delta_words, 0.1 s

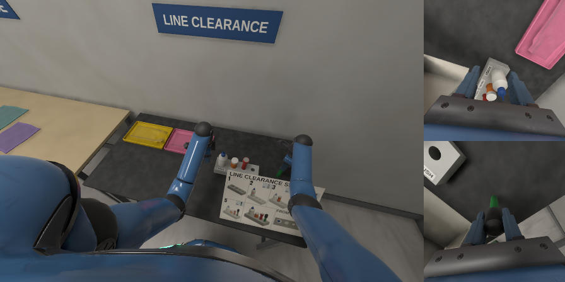R 417 785 438, 0 100 1, 70 -1 72, 33. L -25 700 457, 4 99 10, -2 -10 100, 56. Base. Camera 1750, 0 78 62, 100 0 0

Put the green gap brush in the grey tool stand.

R up 5 tipaway 0 close 4 B500500500
